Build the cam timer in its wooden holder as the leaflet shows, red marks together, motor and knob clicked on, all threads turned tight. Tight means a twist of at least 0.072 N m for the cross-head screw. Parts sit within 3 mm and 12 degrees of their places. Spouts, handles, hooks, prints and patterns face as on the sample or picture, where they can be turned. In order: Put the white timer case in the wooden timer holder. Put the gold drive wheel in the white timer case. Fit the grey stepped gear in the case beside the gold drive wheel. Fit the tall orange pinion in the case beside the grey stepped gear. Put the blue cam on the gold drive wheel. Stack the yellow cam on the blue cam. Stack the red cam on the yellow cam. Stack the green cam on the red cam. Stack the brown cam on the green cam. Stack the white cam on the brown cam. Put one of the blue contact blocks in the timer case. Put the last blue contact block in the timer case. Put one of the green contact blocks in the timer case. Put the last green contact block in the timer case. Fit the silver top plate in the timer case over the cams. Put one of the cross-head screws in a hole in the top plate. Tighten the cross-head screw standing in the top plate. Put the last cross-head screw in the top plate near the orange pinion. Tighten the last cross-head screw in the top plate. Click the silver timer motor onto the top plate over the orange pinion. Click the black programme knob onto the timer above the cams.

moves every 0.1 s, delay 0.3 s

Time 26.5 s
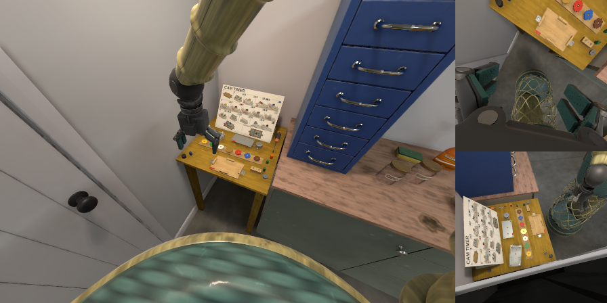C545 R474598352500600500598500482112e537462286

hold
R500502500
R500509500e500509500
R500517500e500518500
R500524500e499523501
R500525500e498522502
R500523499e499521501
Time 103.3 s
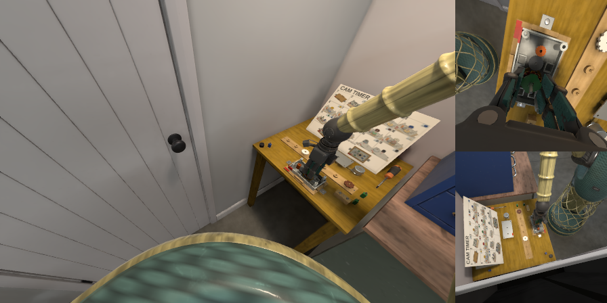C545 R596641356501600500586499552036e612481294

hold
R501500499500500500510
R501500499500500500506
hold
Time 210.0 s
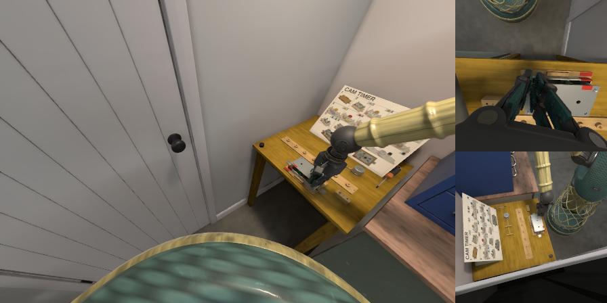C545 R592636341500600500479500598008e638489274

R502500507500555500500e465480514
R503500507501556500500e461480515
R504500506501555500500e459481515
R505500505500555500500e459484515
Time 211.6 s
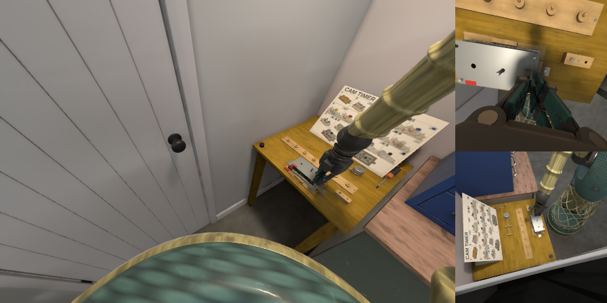C545 R599636342501600501523501403009e580469295

R497501493499556500500e462504512
R495501494500556500500e460506513
R495500495500555500500e457507513
R494500496499554500500e455509514
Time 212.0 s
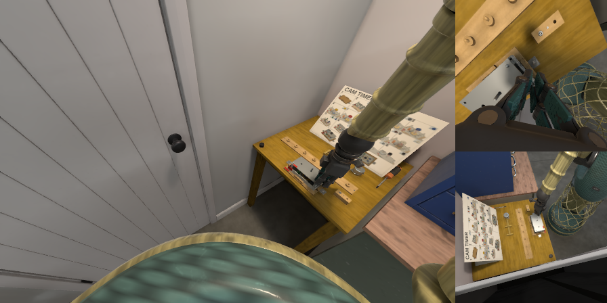C545 R599637339501600500434501425008e566470300

R494500497499547500500e459510513
R495500498499536500507e467510510
R497500499499520500500
hold
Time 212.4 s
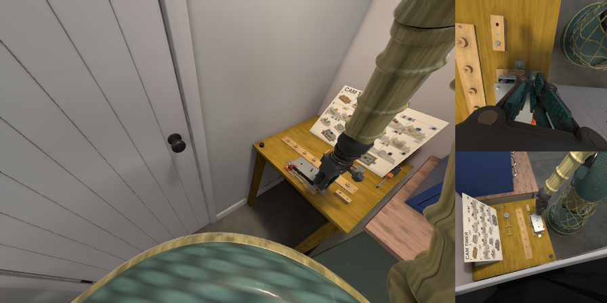C545 R597636337501600500401501485008e549473305

hold
R500500500500497500500
R501499500500486500500
R503499500500472500500
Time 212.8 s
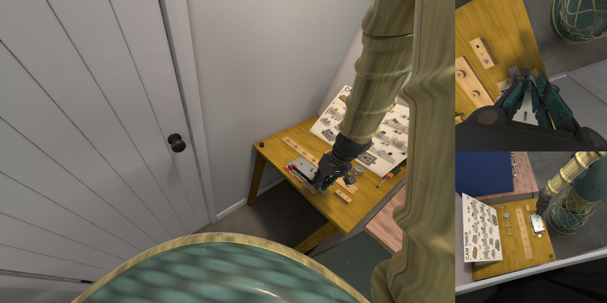C545 R596636337500600499401501511016e544474307

R505498500500458500500
R506498502500448500500
R506499503500445500500
R505500505500445500500
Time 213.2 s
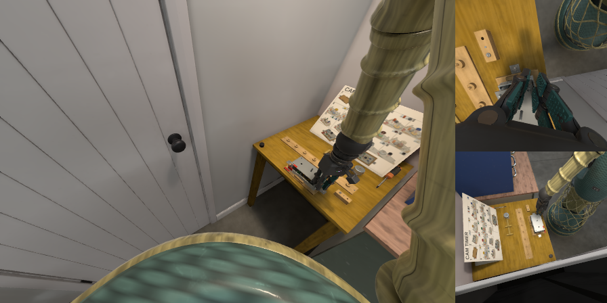C545 R597636337501600499404501472016e553472304

R505500506500445500500
R503499506500445500500
R502499506500444500500e536498489
R500500507500444500500e535500489
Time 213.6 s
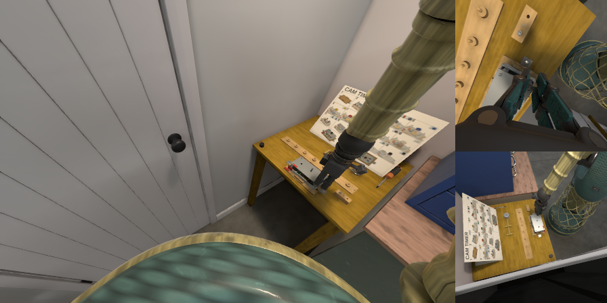C545 R599636339501600500456500410016e569469299

R499500507500445500500e532501490
R496500506500445500500e531502490
R495499506500445500500e532503490
R495500505500445500500e532504490
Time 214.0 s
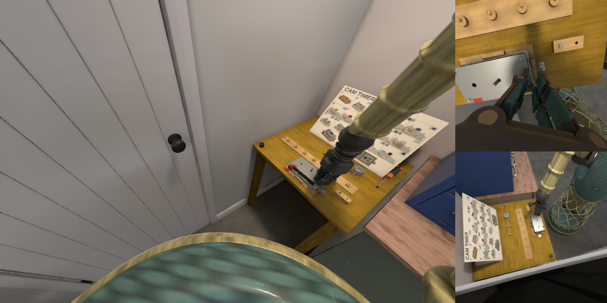C545 R600636342501600501528500404016e583469294

R494500504500445500500e533505490
R493500502500445500500e534507489
R493500500500445500500e535509488
R492501499500444500500e537511488
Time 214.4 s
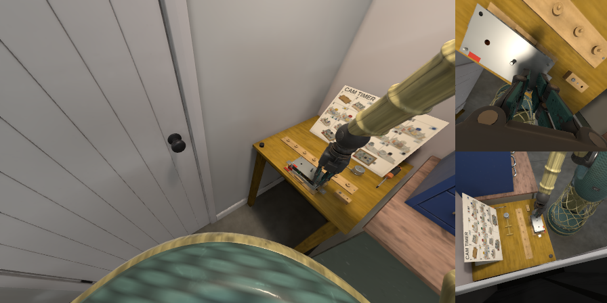C545 R598636344501600501590500456016e597471289

R493501498500444500500e539514488
R494501497500445500500e540516487
R494501496500445500500e541518486
R495501494500445500500
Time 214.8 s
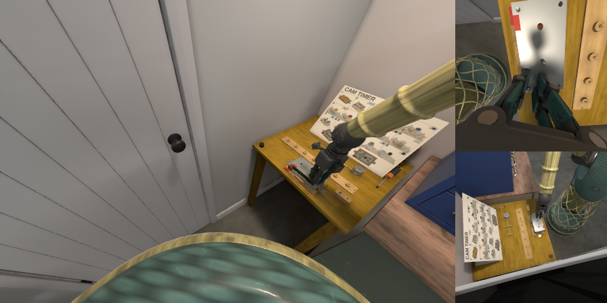C545 R595636345500600501593499538016e613476284

R497501493500445500500
R499500492500446500500
R500500494500454500500e534522486
R500500496499465500500
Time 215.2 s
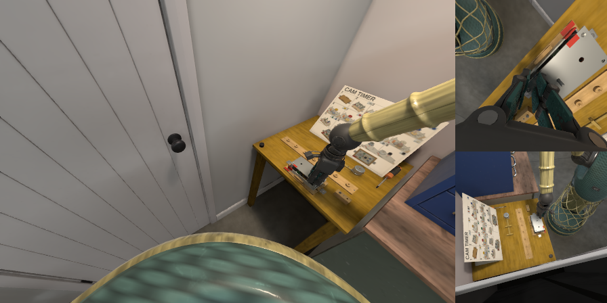C545 R593636343500600501534499594016e630484278

R500500498499480500500
R499500499500493500500
hold
hold
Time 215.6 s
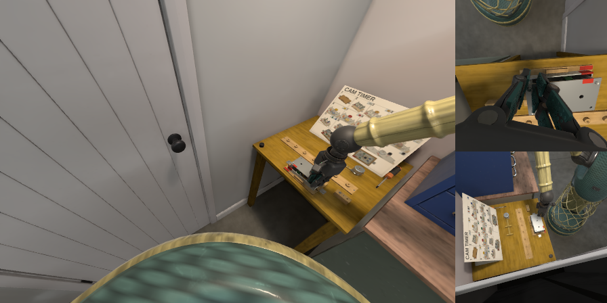C545 R593636340500600500473500596016e640491273

R500500500500501500493
hold
R500500500500500500500
hold
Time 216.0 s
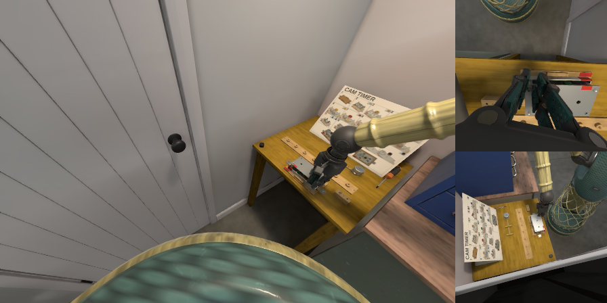C545 R593636340500600500471500596015e640491273

R500500500500502500500
R499500501500514500500
R499500503500528500500
R499500505500542500500e474483511
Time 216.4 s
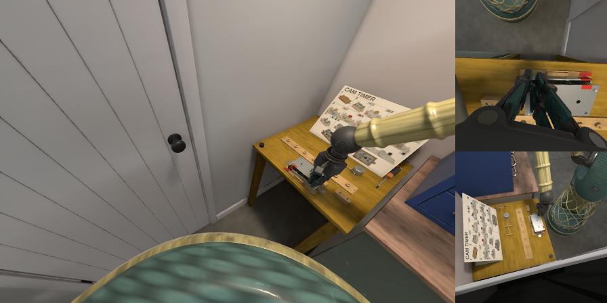C545 R593636340500600501472500596009e640491273

R501499506500552500500e468481514
R502499507500555500500e462479515
R503499506500556500500e459479516
R505499505500556500500
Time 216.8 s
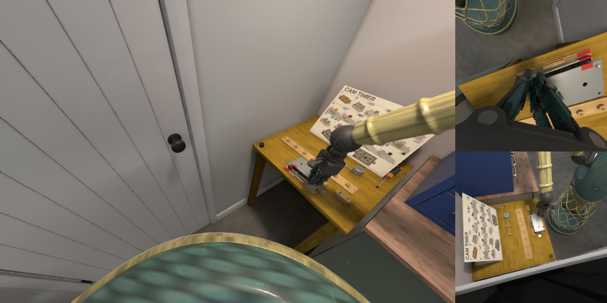C545 R593636342500600501529499596009e630484278

R505500505500555500500
R506500503500555500500
R506499502500556499500
R507499501500556499500
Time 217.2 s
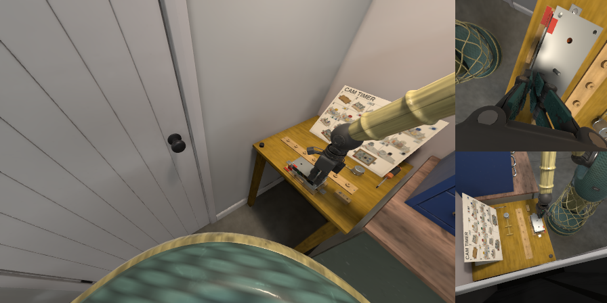C545 R595637345499600501594500533009e613476285

R507499499500555499500e466492511
R507500498500555500500e469494510
R506500496500555500500e467495510
R504500495500555499500e467495510
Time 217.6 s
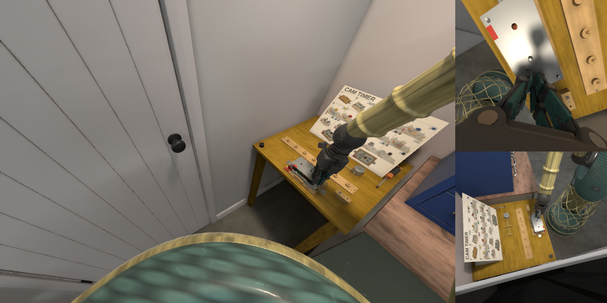C545 R598636344500600501588500452009e597471290

R504500494500556499500e467496510
R503500493500556500500
R501500493500555500500
R499500493499555500500
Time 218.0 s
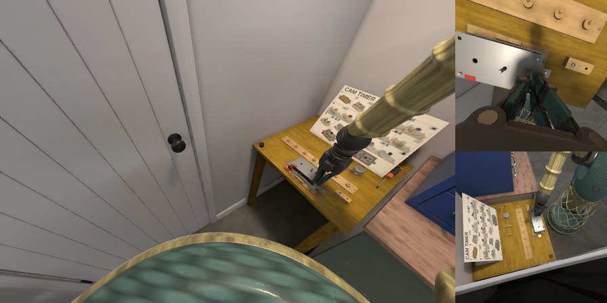C545 R599636342501600501532501405009e584469294

R497500493499555500500
R496500494499555500500
R495499494500556499500
R494499495500556499500e459506512
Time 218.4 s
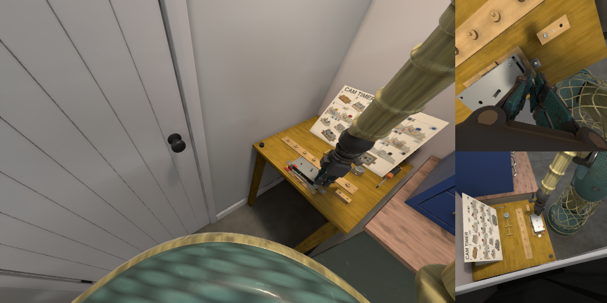C545 R599636339501600500443501418009e571469299

R493500497499554500500
R494500498499546501500
R495500499500535500506
R497500500500520500500
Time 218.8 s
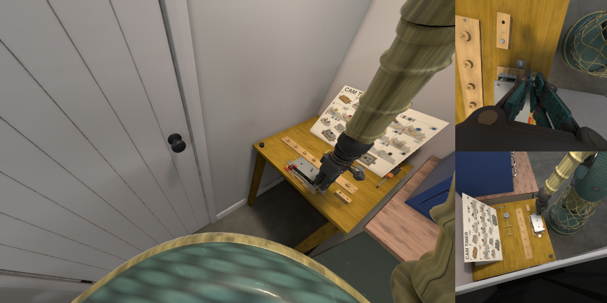C545 R597637337501600500403501477009e553472304

hold
hold
R500500500500497500500
R501499500500485500500
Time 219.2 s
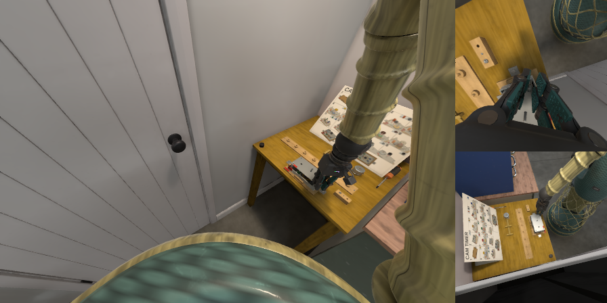C545 R596637337501600499401501511015e545474307

R503498500500471500500
R506498500500458500500
R506498501500449500500
R506499504500445500500
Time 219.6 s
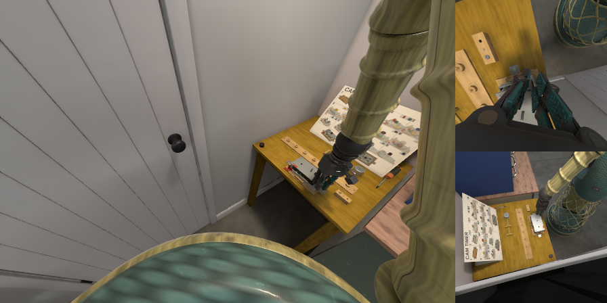C545 R597636337501600500402501481015e550473305

R505500505500445500500e539494488
R505500505500445499500e538496488
R503499506500445500500e535498488
R501499507500445500500e532499490
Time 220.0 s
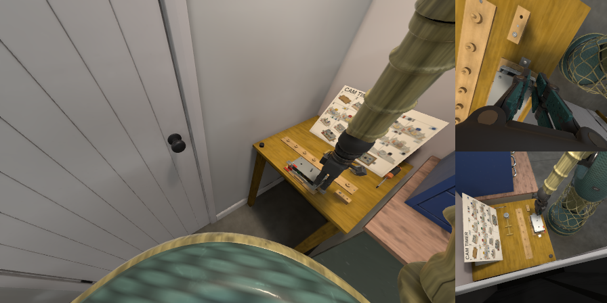C545 R599636339501600500447501415015e566469299

R499500507500445500500e531500491
R498500507500444500500e531501491
R497500506500444500500e531503490
R496500506500445500500e532504489
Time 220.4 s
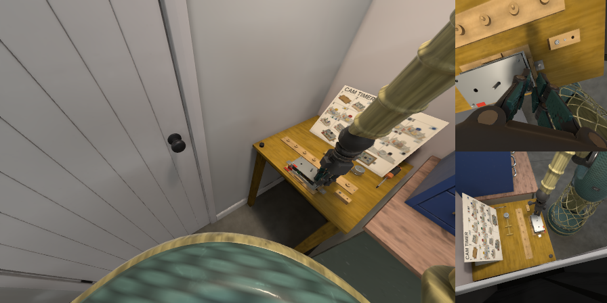C545 R600636342501600501517500401015e581469295

R495500505500445500500e532505490
R494499504500445500500e533505489
R493500502500445500500e535507489
R493501500500445500500e536509488
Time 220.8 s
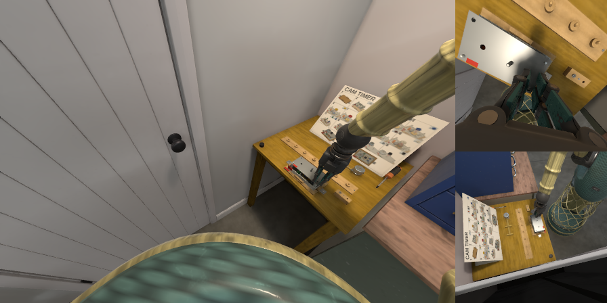C545 R598636344501600501585500447015e594470290

R493501499500445500500e537512488
R493501498500445500500e539514487
R493501497500445500500e541516487
R494501495500444500500e542518486
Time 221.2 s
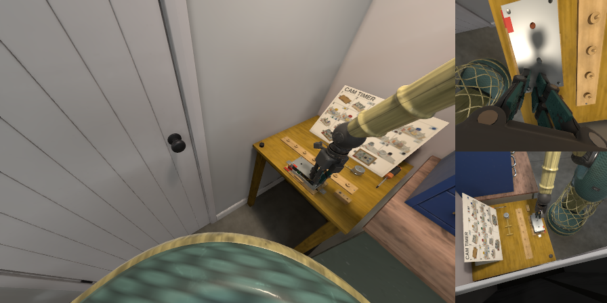C545 R595636345500600501596500528015e610474285

R496501494500444500500e541520485
R497500493500445500500e540522484
R498500493500447500500e538523484
R500500494500454500500e531520487
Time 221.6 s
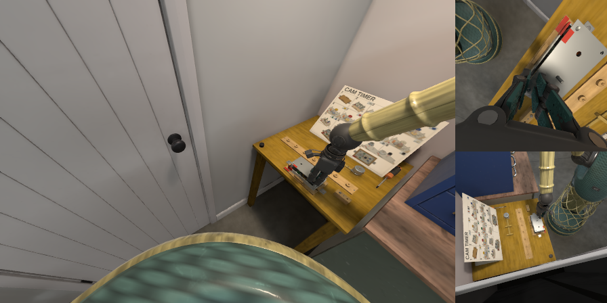C545 R593636343500600501534499594015e627482279

R501500496500464500500e523516490
R500500498500480500500e512509495
R499500499
hold
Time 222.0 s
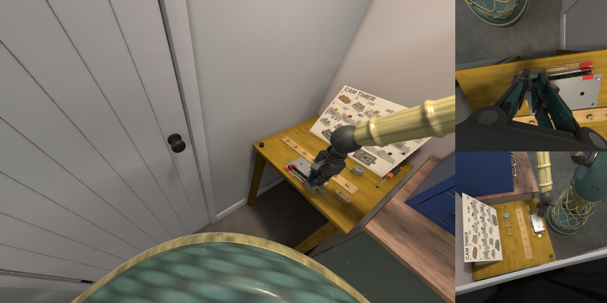C545 R593636340500600501473499596015e640491273

hold
hold
R500500500500500500485
hold
R499500500
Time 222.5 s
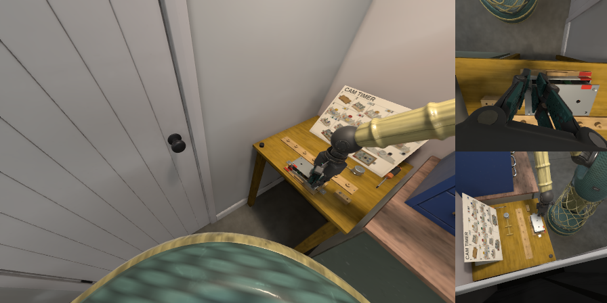C545 R593636340500600501471499596015e641491273

hold
R499499501500507500500
R498499503500521500500
R498499504500535500500e479486510
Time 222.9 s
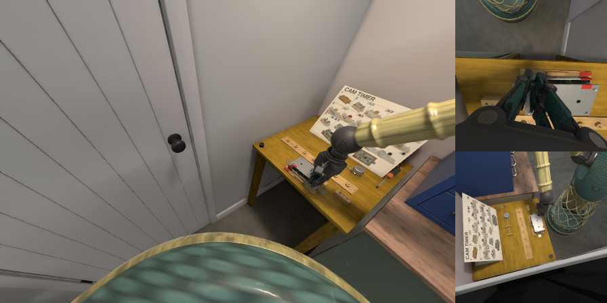C545 R593636340500600501471499596008e641491273

R499499506500547500500e471482513
R502500506500554500500e465479514
R503499506500555500500
R504499506500555500500
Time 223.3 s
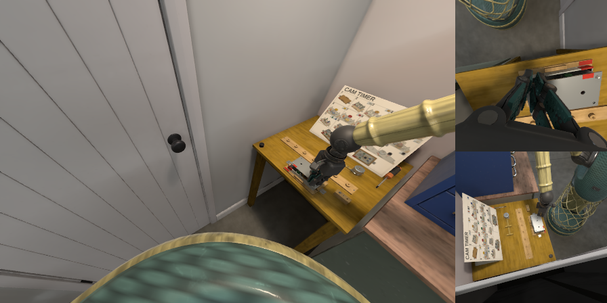C545 R592636342500600501519499598008e633486277

R505500505500556500500
R506500504500556499500
R507499503500555499500e460486514
R507499502500555499500
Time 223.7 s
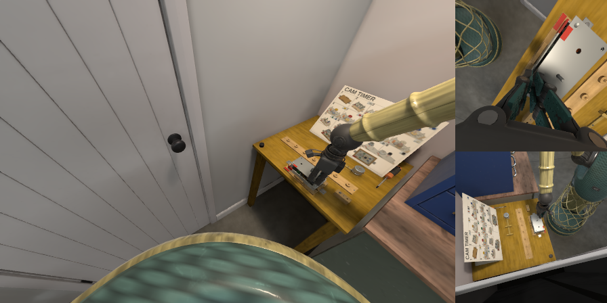C545 R594636344499600501580500560008e616477283

R507500500501555499500
R506500499501555499500
R506500498500556499500
R506499496500556500500
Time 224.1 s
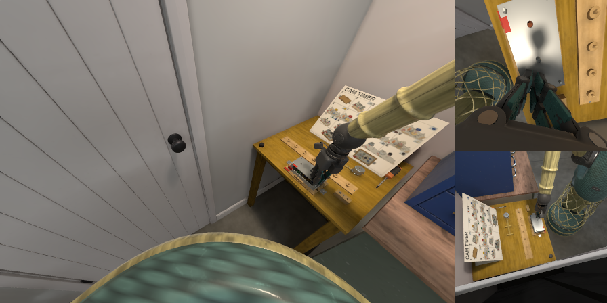C545 R597636345500600501598500481008e600472289

R505500495500555500500
R503500494500555499500e469498510
R502500494499555499500e467499510
R501500493499556499500e465499511
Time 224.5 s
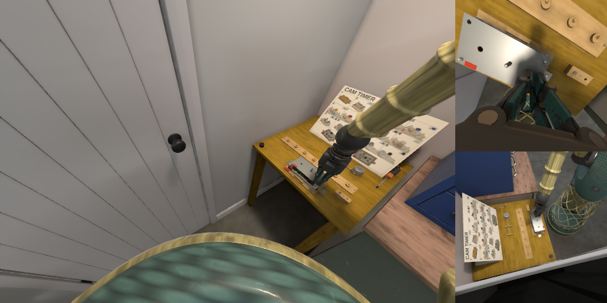C545 R599636343500600501551501414008e587470294

R499500492500556499500e464500511
R498500493500556499500
R496500493499556500500
R495500494499555500500
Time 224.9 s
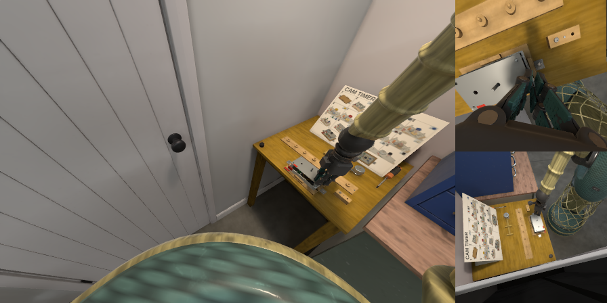C545 R599636340501600500471501404008e574469297

R494500496499555500500
R493500497499551500500
R494500498499543500500
R496501499500529500500
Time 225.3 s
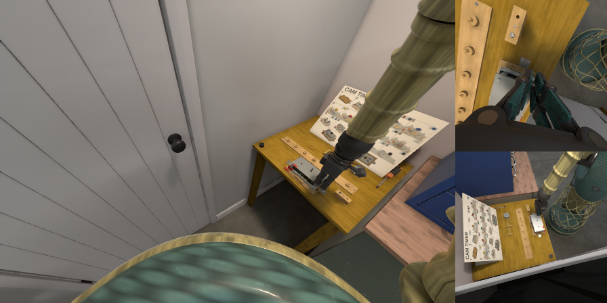C545 R597636338501600500406500467008e557471303

R498500500500513500500
Re499500500
hold
hold
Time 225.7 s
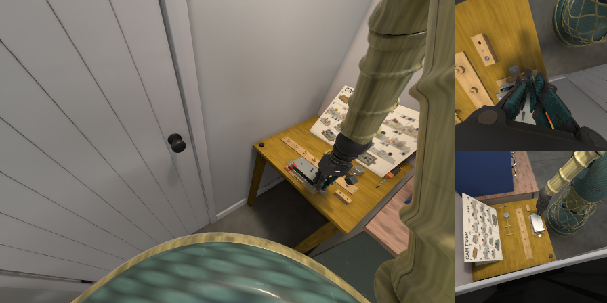C545 R596637337501600499400501510008e546474307

R499499500500500500510
R499497500500500500507
hold
R500499499
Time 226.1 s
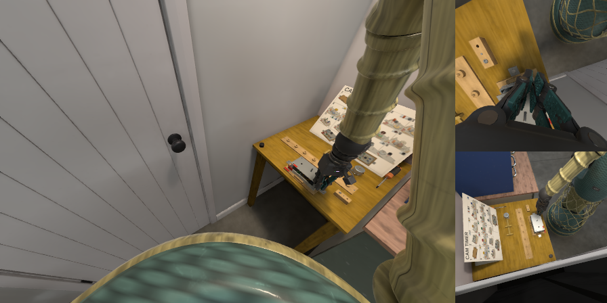C545 R595637337500600499401501511009e546474306

hold
hold
hold
R500495499
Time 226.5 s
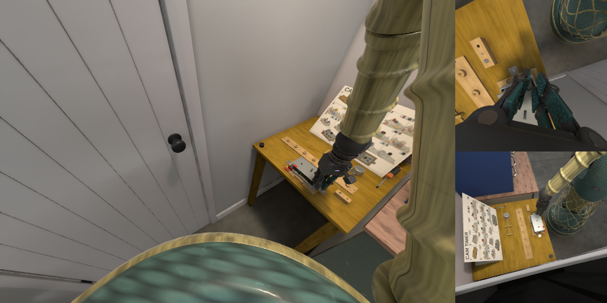C545 R596636337500600499401501511015e545474306

R501490499500499500503
R508485497500494500500
R517484495500488500500
R529493493499481500500
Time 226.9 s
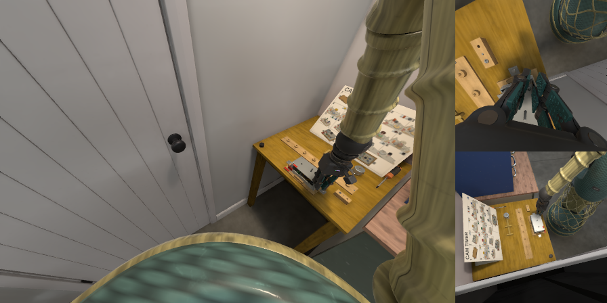C545 R596634337500600499401500510017e544473305

R537504491499475500500
R539513490499472500500
R538516490499473499500
R533517491499477499500
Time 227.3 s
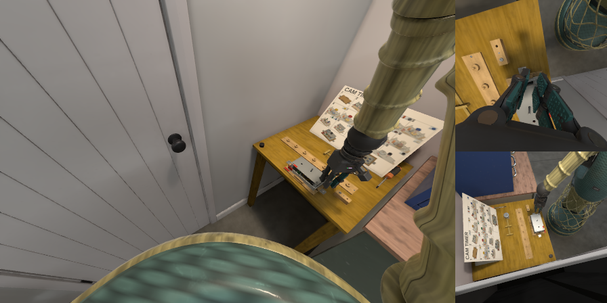C545 R605630335501600499401501488018e557470301

R525518493500482499500
R515516496500490499500
R505511499
R500505500
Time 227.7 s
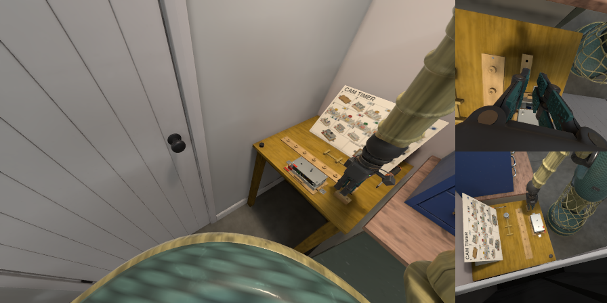C545 R621638330501600498413500450018e578473301

R499501500500500500500
hold
R500500500
hold
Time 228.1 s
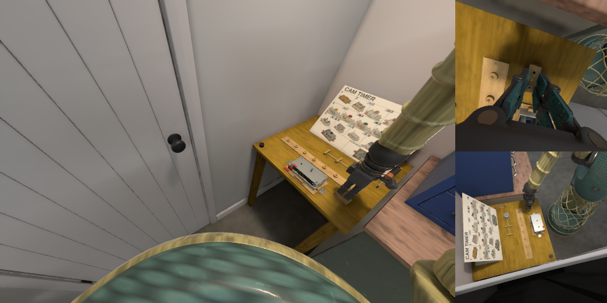C545 R623642330502600498415500448018e582475303

hold
R499500500
hold
hold
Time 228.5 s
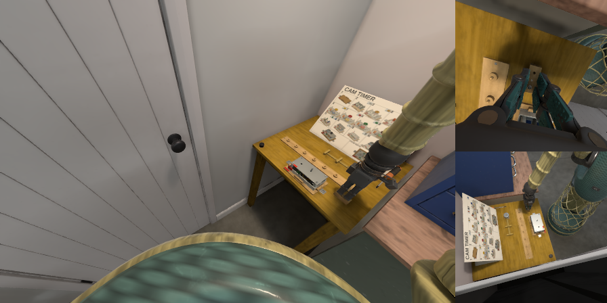C545 R623642330502600498415500448018e582474303

R499502500
R499506499
R500508499
R500507500
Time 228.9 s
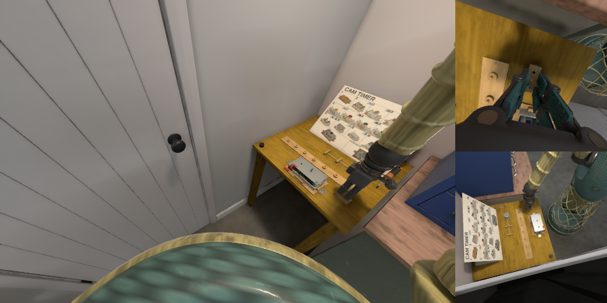C545 R622642330502600498415500448018e582475303

R499504500
hold
hold
R499502500500500500491
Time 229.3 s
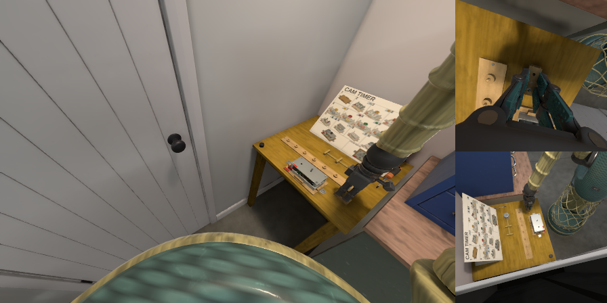C545 R623644330502600498415500448018e584476304

R499502500500500500491
R500502500499500500492
R499501500499500500500
R500500499
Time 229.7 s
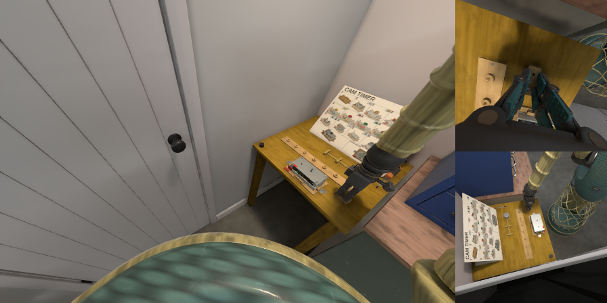C545 R622645330501600499415501448009e584476304

R500496499
R499489500
R496477505500497500500
R493469512500492499500e477483484
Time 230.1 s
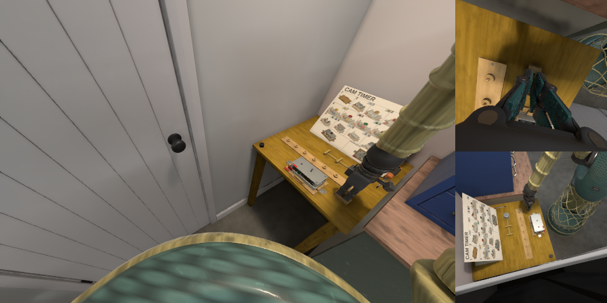C545 R622643330501600498415500448008e583476304

R486469524500484499500e474486488
R479475536500476500500
R474482544499472500500
R473488546500470500500
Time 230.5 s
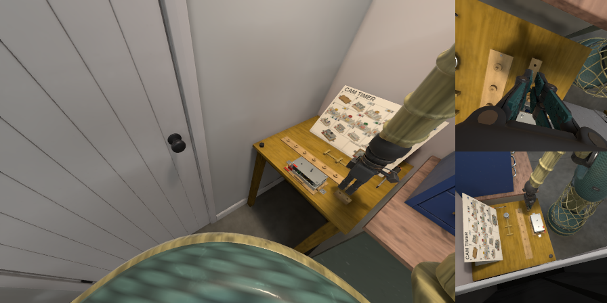C545 R619633335502600498422501437008e574470299

R473492546500470501500
R474495544500471501500
R475499543501472500500
R476502540501474500500
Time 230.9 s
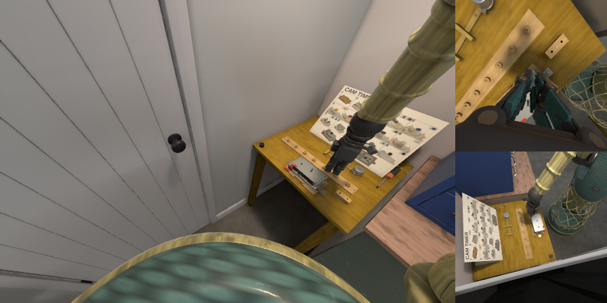C545 R607626357503600498461500408008e567470300

R480507534500478501500
R484512528500482501500
R491514517501489500500
R496512506501496500500
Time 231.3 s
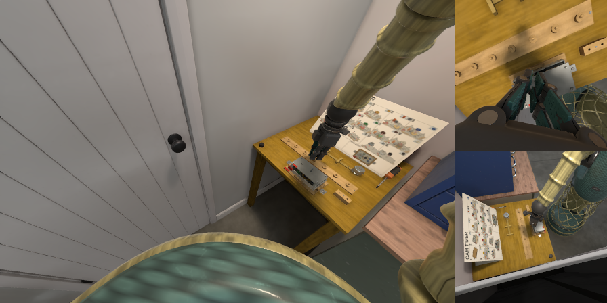C545 R598628372503600499493499400008e567474306

R498507500
hold
hold
hold
